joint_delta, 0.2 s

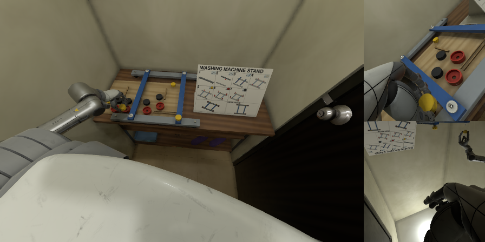R joints -58 13 -19 94 -10 101 -120, 78 -290 192, 44 -35 82, 51 85 9, 104, tips 9 -10 133, 25 112 135, 7 113 135, -11 113 131. L joints -27 59 5 126 40 -54 25, 409 523 132, 1 1 -100, -100 -1 -1, 27, tips 15 -28 134, 26 -72 136, 7 -72 135, -11 -47 60. Torso joints 854. Base. Camera 112 28 719, 49 20 -85, 38 -93 0

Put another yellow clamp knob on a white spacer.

R500500500501500499500500t500500500i500500500m500500500r500500500 L492507505504516505493485t502472490i497516495m499512495r500500500 B500500500
